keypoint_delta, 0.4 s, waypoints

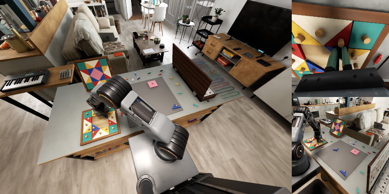R -327 703 345, -1 100 0, 83 1 56, 12. Base. Camera 736, 0 81 59, 100 0 0

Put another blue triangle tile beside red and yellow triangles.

R500501500488499492513499509 B500500500
